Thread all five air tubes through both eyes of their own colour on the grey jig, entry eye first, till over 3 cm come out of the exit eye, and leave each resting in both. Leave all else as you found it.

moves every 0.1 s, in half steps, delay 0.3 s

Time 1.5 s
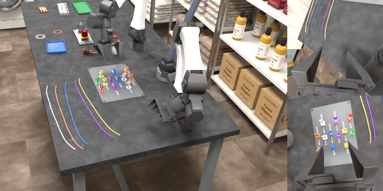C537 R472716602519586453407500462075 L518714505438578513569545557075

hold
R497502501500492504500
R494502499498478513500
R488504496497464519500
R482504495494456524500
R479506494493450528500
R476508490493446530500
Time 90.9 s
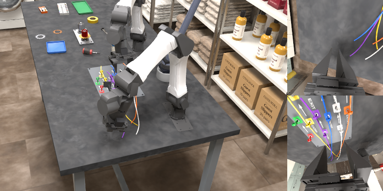C537 R479713580514595473594496533067 L474724494471595511591524534019

R458464512493500514500
R478480507496500507500
R491488504498500504500
hold
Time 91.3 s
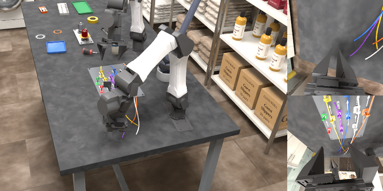C537 R468704582499594466593513534075 L474724494471595511591524534019

hold
hold
hold
hold
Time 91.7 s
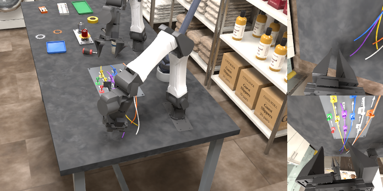C537 R465702583497594465593516534075 L474724494471595511591524534019

hold
hold
hold
hold
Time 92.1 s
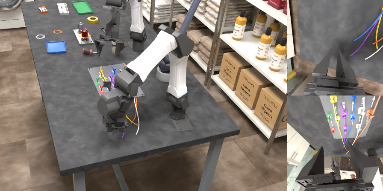C537 R466702583497594465593516534075 L474724494471595511591524534019

hold
hold
hold
hold
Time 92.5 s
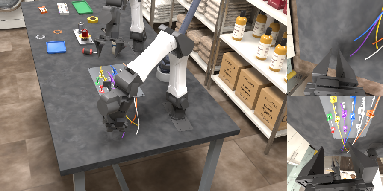C537 R466702583497594465593516534075 L474724494471595511591524534019

done
